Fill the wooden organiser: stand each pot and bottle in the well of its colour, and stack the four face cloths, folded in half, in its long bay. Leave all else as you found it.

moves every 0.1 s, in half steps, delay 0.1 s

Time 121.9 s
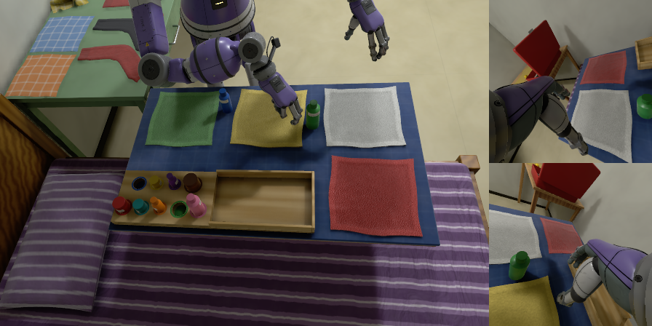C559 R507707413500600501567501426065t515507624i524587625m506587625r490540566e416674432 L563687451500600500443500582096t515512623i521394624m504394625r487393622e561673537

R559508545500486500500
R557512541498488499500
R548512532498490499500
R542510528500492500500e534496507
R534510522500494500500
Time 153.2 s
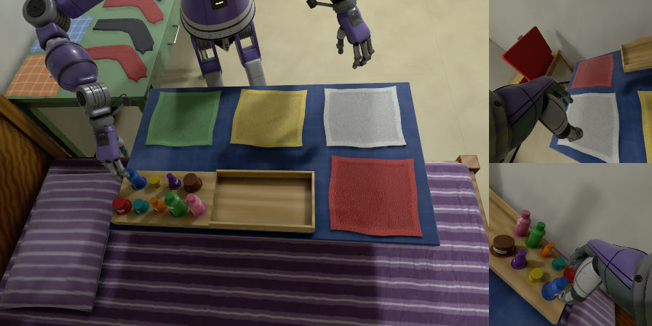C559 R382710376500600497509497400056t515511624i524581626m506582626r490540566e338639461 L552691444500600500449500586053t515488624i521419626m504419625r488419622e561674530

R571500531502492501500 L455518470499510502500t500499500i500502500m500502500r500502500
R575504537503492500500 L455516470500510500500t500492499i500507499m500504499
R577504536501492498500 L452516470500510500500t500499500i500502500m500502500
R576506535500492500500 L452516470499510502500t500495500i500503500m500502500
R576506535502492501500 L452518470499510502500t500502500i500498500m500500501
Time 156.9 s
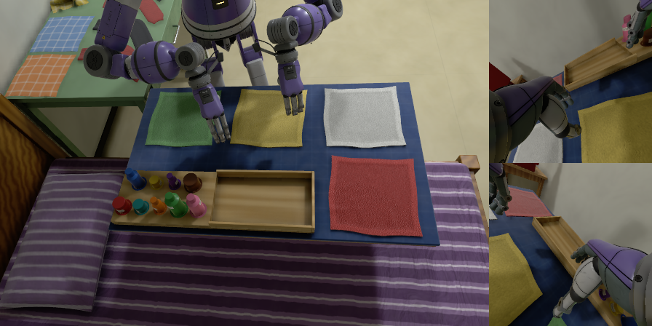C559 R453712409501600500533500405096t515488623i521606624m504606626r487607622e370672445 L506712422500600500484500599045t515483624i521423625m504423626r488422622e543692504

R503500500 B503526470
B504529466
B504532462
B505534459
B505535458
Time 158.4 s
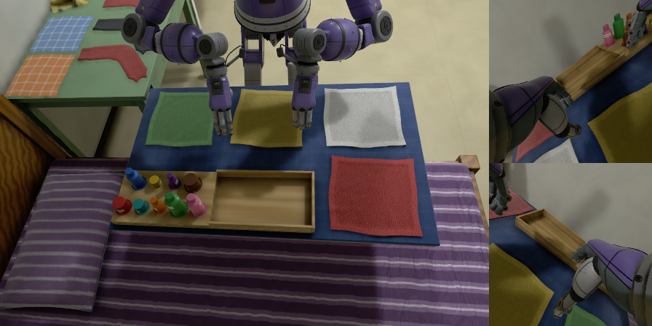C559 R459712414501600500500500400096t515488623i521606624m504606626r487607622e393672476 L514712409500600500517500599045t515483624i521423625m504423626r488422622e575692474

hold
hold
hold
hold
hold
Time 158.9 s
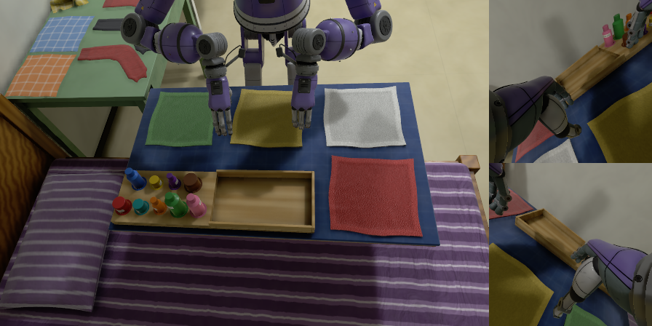C559 R459712414501600500500500400096t515488623i521606624m504606626r487607622e392672476 L514712410500600500517500599045t515483624i521423625m504423626r488422622e575692474

hold
hold
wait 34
R502504504t500510501i500492501m500496499r500496500 L499504504
R503508510t500515501i500486501m500491499r500490500 L500508510
R505512521500502500500t500516501i500486501m500488500r500488500 L499512519
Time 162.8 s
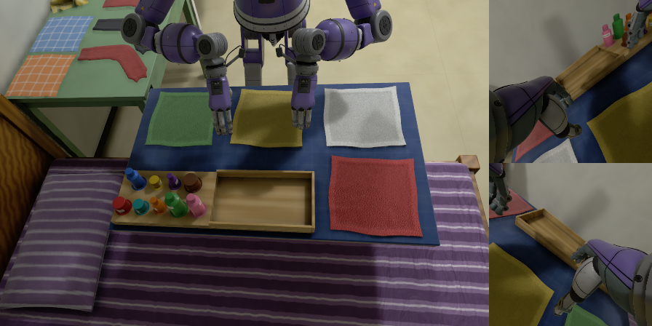C559 R459713415501600500500500400093t515494624i521600625m504603625r487604622e392672476 L513713410500600500517500599045t515483624i521423625m504423626r488422622e575692475

R506518529500504500500t500513500i500488500m500487500r500488500 L498520526
R509528539499504502500t500514500i500488500m500487500r500488500 L499528536500502500500
R513534547499504502500t500506500i500489500m500488500r500488500 L497534545
R513536551500506500500t500506500i500495500m500489500r500488500 L496536546497502500500
R513536551499506502500i500496500m500495500r500495500 L498536548497502500500
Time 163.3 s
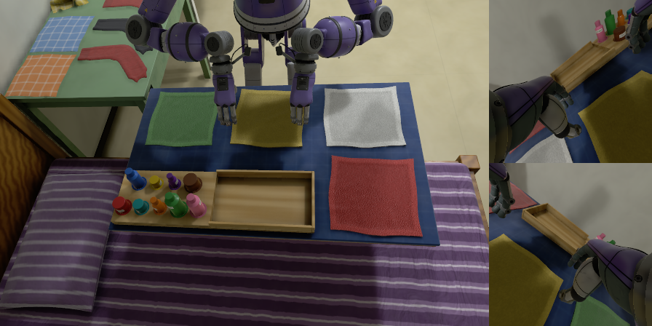C559 R462720426500600499495499400052t515513624i521579626m504581625r487582622e394678483 L513721421500600499518501598046t515483624i521423625m504423626r488422622e578693485

R514536552499506502500t500503500m500496500r500496500 L498536548
R514536549i500497500m500499500e507518527 L499536546500502500500
R510538544500504500500t501509499i500493499m500497500e504514525 L498540540
R508538537500504500500t500501500i500499500m500499500e505514524 L498540533
R506538526i500502500e505512521 L498538523
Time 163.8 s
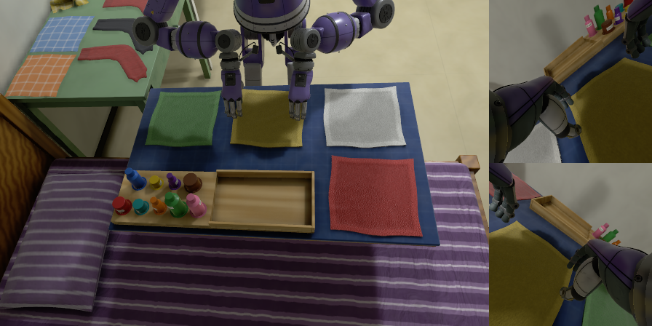C559 R465730438500600499491498400040t515520624i521573625m504577625r487578622e395682489 L513730431500600499520501598046t515483624i521423625m504423626r488423622e581693495

R503538517e504508515 L499534514
R500532510 L501530508499500502500
R501524506 L501524506
R501516506 L502516504
R500510503 L500508503
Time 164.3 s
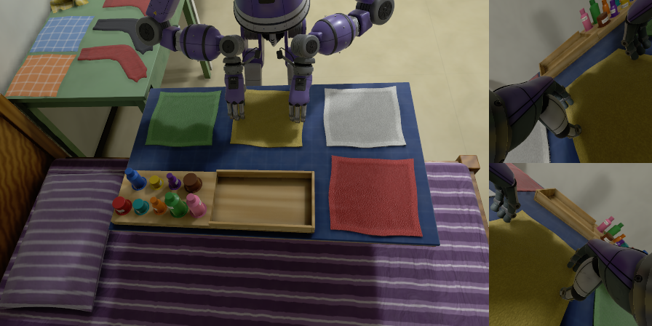C559 R466738442500600499491499400045t515517624i521577625m504577625r487578622e397684494 L513738435499600498520502598046t515483624i521423625m504423626r488423622e582693500

L499504502
hold
L500500500
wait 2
R500506500 L500506500
R500512500 L500512500
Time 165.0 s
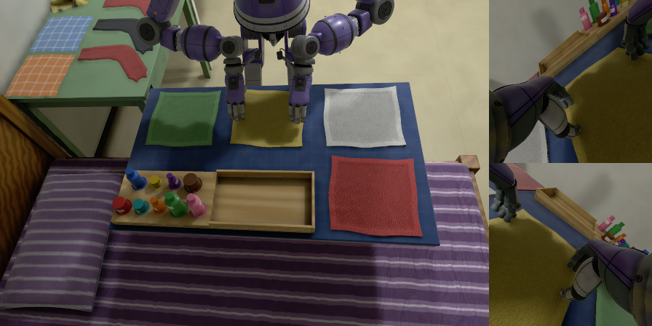C559 R466739442500600499491499400045t515517624i521577625m504577625r487578622e397685494 L513739435499600498520502598046t515483624i521423625m504423626r488423622e582693501

R500516500 L500516500
R500516500 L500516500
R500514500 L500514500
R500512500 L500512500
R500510500 L500510500
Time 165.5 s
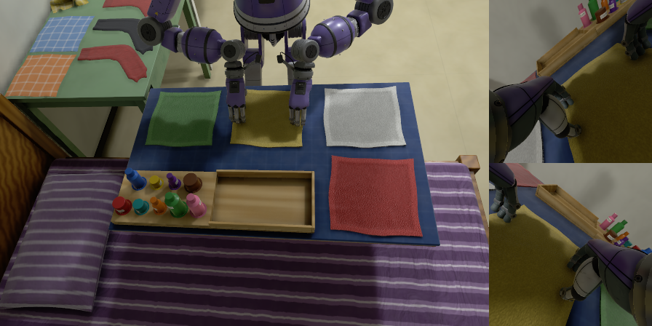C559 R466743442500600499491499400045t515517624i521577625m504577625r487578622e397685495 L513743435499600498520502598046t515483624i521423625m504423626r488423622e581694502

R500508500 L500506500m500500499
L500506500
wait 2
Rt501503500i500498500r500495500 Lt501497500i500501500r500504500
Rt501510499i500495500m500498500r500494500 Lt501488499i500506500m500503500r500505500
Rt501517497i500491498m500496499 Lt502479496i500511498m500505499
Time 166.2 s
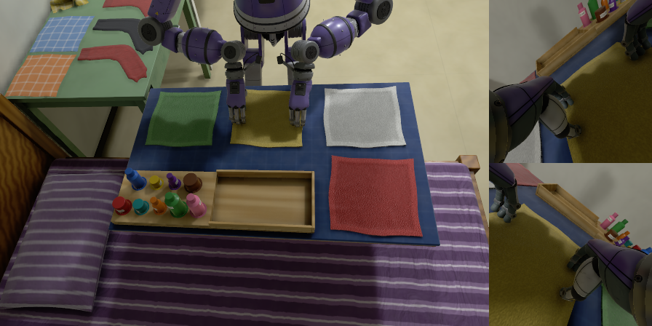C559 R466744442500600499491499400044t515517624i521577625m504577625r487575622e398686495 L513744435499600498520502598045t515483624i521424625m504423625r488425622e581694502

Rt502518497i500490498m500495499r500497500 Lt502477495i500512498m500507499r500503500
Rt502518496i499489498m500493499r500497500 Lt502480495i500512498m500508499r500504500
Rt501509498i499494499r500496500 Lt500493499i500506500r500506500
Rt500501500i500498500m500496500r500495500 Lt499502502i500502500m500504500r500506500
Rt499496502i500500501m500497501r500495500 Lt499506503i500500501r500506500
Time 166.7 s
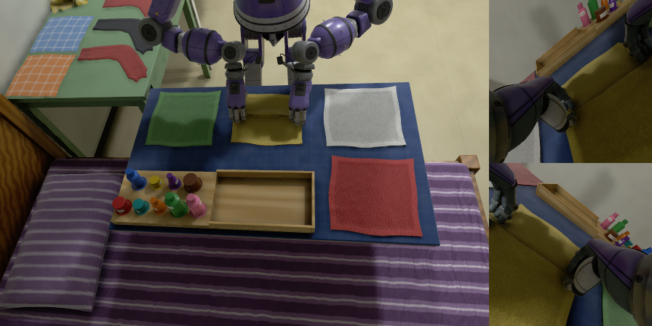C559 R466744442500600498491498400014t517538621i520564623m504570624r487569622e398686495 L512744435499600498520502598010t517460620i521437624m504432624r488432622e581694502

Rt499495502i500501501r500497500 Lt499506503i500499501m500501501r500503500
Rt499492502i500503501m500500501r500501500 Lt499509502i500496501m500500501r500498500
Rt499489502i500506501m500501500r500505500 Lt499512502i500493501m500498501r500494500
Rt499489502m500502500r500506500 Lt499512502i500493501m500497501r500493500
Rt499490502i501505501 Lt500511502i500493501m500497501
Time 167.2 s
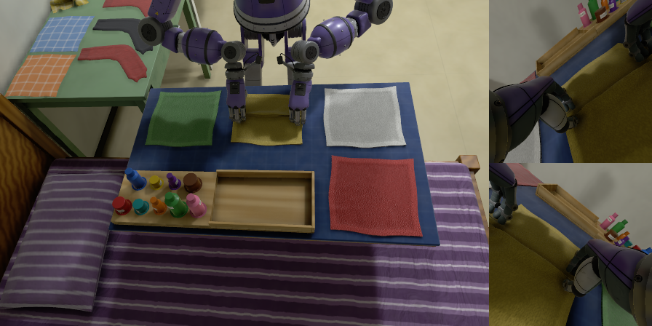C559 R466744442500600498491498400022t516531623i521566624m504569625r487567622e398686495 L512744435499600498520502598020t515468623i521435625m504432625r488433622e581694502

Rt499491502i501504501 L502504501t500510502m500497501
Rt500491502i501504501m500501501 Lt500509501i500495501m500497501
Rt500491501 Lt500509501m500497501
Rt500499500i499500500r500496500 Lt500506501i500499501m500500501r500502500
Rt500505499i500497499m500499499r500494500 Lt500502500i501500500m500499500
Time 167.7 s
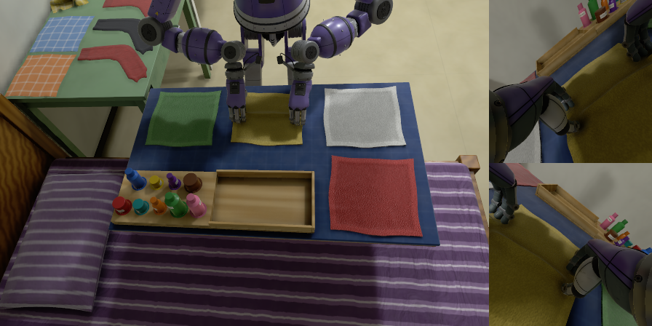C559 R466744442500600498491498400030t515525624i521571625m504570625r487571622e398686495 L512744435499600498520502598032t515476624i521429626m504430625r488428622e581694502

Rt501510498i500494499m500498499 Lt501495499i500504499m500501500r500506500
Rt501513497i500493498m500497499 Lt501489498i500506498m500503499r500506500
Rt502519495i499490498m500495499 Lt501482496i500510498m500505499
Rt502518494i499489497m500494499r500499500 Lt502476493i500513497m500508498
Rt501511496i500492498m500495499r500498500 Lm500507498r500501500
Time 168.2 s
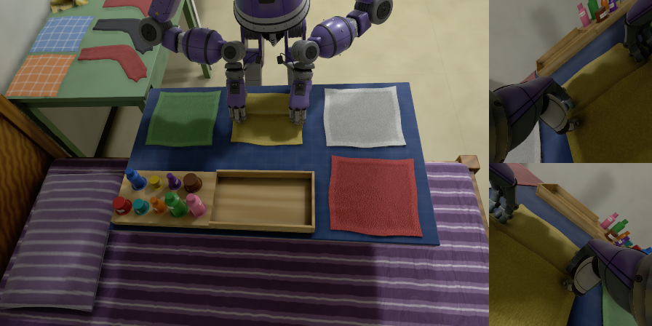C559 R466744442500600499491499400013t516538621i521564624m504568624r487566622e398686495 L513744435499600498520502598020t516468623i521435624m504431625r488435622e581694502

Rt500504499i500496499m500497500r500497500 Lt501493498i499506499m500505499r500503500
Rt500501500i500497500r500497500 Lt500499500i499504499m500502500r500503500
Lt500500501i500503500m500501501r500503500
Rt500503500i500496500m500497500r500498500 Lm500501501r500503500
Rt500506499i500494499 Lm500502500
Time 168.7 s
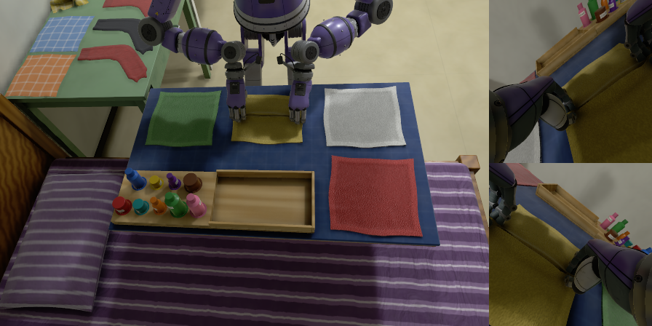C559 R466744442500600498491498400007t516541621i521561624m504564624r488562622e398686495 L512744435499600498520502598006t516459621i521440624m504437624r488440622e581694502

Rt501510497i500492498m500495499r500498500 Lt500497499i500505499m500503500r500502500
Rt501514494i500489496m500494498r500498500 Lt501493498i499507498m500504499r500502500
Rt501517493i499487496m501493498r500498500 Lt501490497i499509498m500505499
Rt502518492i499486495m501493498 Lt502484493i499513496m500506498
Rt502520491i499485495r500499500 Lt502481491i499515494m500507497r500502500
Rt502521489i500483494m500492497r500498500 L502504501501500498500t503479489i499516493m500508497
Rt502522489 Lt503478489i500517493
Rm500492497r500498500 Lr500501500
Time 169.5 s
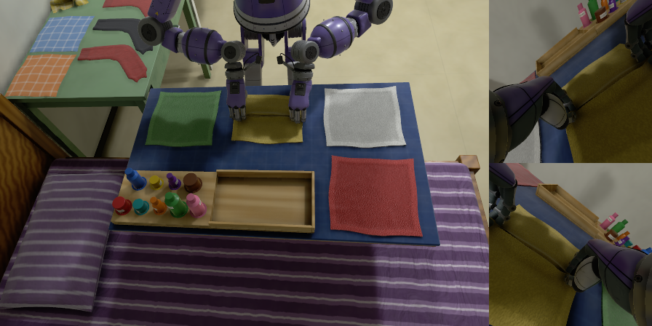C559 R466744442500600498491498400003t517543622i521561625m504561624r488558622e398686495 L512744435499600498520502598001t516457621i520441625m504441624r488444622e581694502

Ri498483493 Lt503478489r500501500
Rt502523489m500492497 Lm501507498r500501500
R499504502i499482493r500499500 Lr500501500
Lt502477489i498518493
Lr500501500
Rt502523488m501491497r500499500 Lm500507497
Li498519493m500508497r500501500
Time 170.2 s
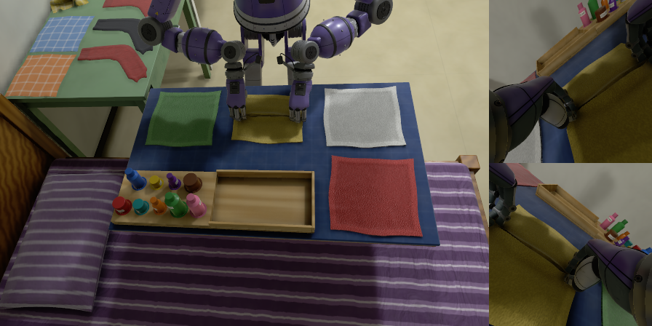C559 R466744442500600498491498400002t517543622i522560625m504560625r488556622e398686495 L513744435500600498520502598000t517457622i522441625m504443624r488446622e581694502

Lt502476488r500501500
Rt502524488i498481493 Lr500501500
Li497519492r500501500
R499500502m500491496r500499500 L500502503t502475487m501508496r500501500
R499496502 L502496501
R500488500i498481492 L502488501i501520492
R500476500t502525487 L501478498e507494490
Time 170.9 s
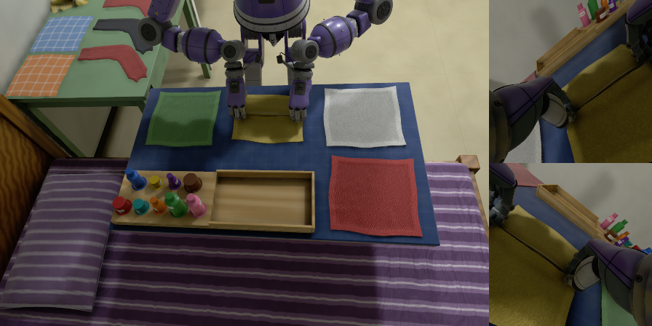C559 R466743442500600499491499400002t517543622i521560625m504559625r488555622e397685495 L513743435500600498520502598000t515457622i519441625m504444624r488448622e581694502

R498464499r500499500 L501466498e509494487
R498458499500502500500i500480492 L500458500
R500456500 L500458500r500501500
R500454500e496492485 L500458500
R500454500e496492482 L500456500
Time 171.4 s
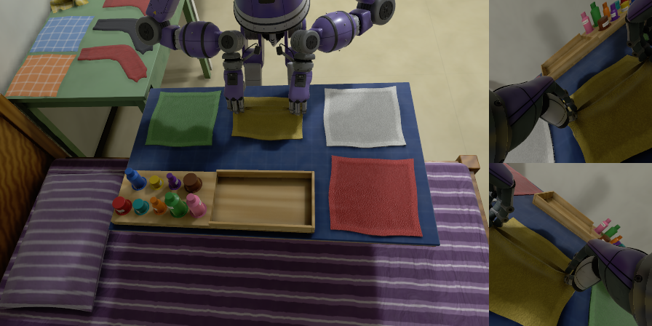C559 R466732442500600498490498401002t517543622i521560625m504559625r488554622e396684494 L513733435500600498520502598000t518457622i523442626m504444624r488448622e582693499

R500456500e499494484 L500458500
R500458497 L500460497
R500460493 L499460494
R501462486499498502500 L499462492
R500464480 L498464486
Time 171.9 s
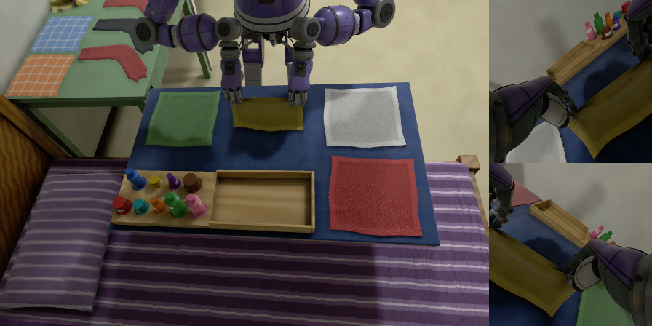C559 R465720441500600498490498400002t517543622i521560625m504559625r488554622e396682489 L513721434500600498520502598000t518457622i523442626m504444624r488449622e582693496

R499468474 L500466480500498500500
R497472470500498500500 L499468474
R497474466497496500500 L497472473497498500500
R496474465497496500500 L498472469497496500500
R496474465498496499500 L498472469
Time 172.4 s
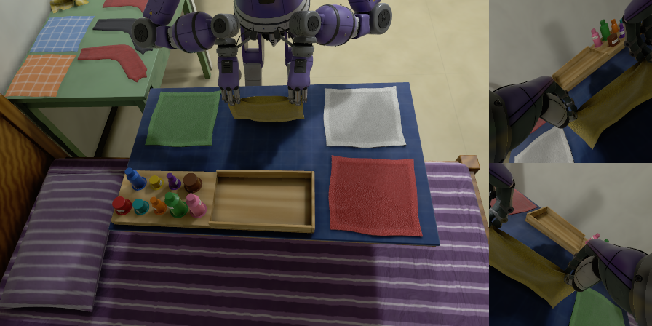C559 R465712433499600497493497400002t517543622i521560626m504559625r488554622e396681484 L512712428499600497518503598000t518457622i523442626m504444624r488449622e578694488

R498476469498496499500e496484478 L498476472498496499500
R498480472e498484479 L499478474m500508497
R498484476499498502500 L498482479499498502500
R497486480 L499486484499498502500
R498490486498498499500 L499490487t502474487
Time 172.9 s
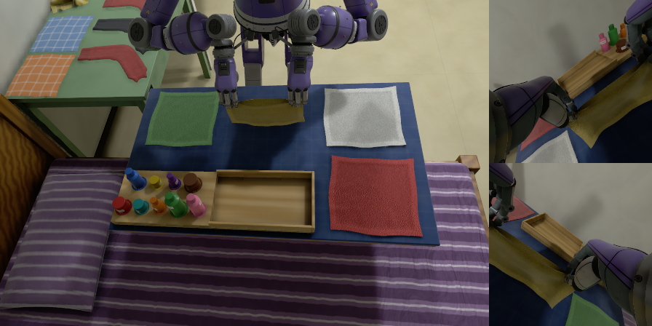C559 R464706425499600495496495400002t517543622i521560626m504559625r488554622e396677478 L511706421499600496515504599000t518457622i523442626m504445624r488449622e574694481

R500492490 L499492492
L499496494
R500498497 Li497521491m501508496
Lr500501500
R500500500
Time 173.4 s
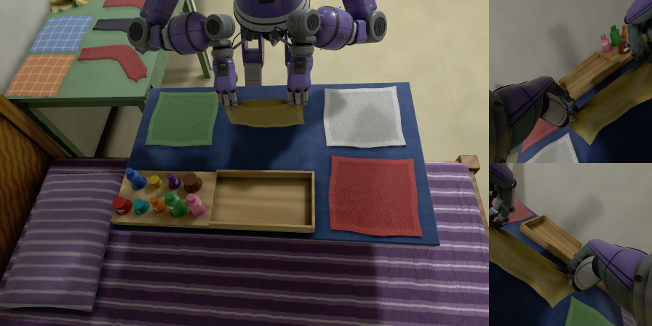C559 R464705423500600495496495400002t517543622i521560626m504559625r488554622e396676477 L511705419499600496515504599000t519457623i527444625m504445624r488449622e573694478

Lt500473486i492517492
Li491516493
hold
Li496519492
hold
